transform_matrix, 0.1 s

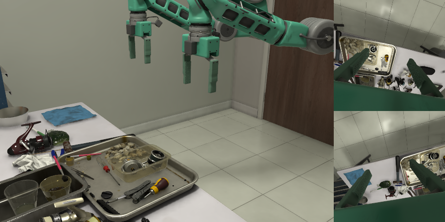R 451 -364 314, 0 0 -100, 0 100 0, 104. L 476 26 303, 0 0 -100, 0 100 0, 104. Base. Camera 1077 737 568, -53 -77 -35, -82 57 -1
right matrix: -1.000 0.000 0.001 0.451 0.000 1.000 -0.001 -0.364 -0.001 -0.001 -1.000 0.314; gripper: 0.104
left matrix: -1.000 0.000 0.001 0.476 0.000 1.000 0.000 0.026 -0.001 0.000 -1.000 0.303; gripper: 0.104
base: 0.000 0.000 0.000

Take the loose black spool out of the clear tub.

right matrix: -1.000 0.000 0.000 0.451 0.000 1.000 0.000 -0.364 0.000 0.000 -1.000 0.314
left matrix: -1.000 0.000 0.000 0.476 0.000 1.000 0.000 0.025 0.000 0.000 -1.000 0.303
base: 0.021 -0.043 0.000
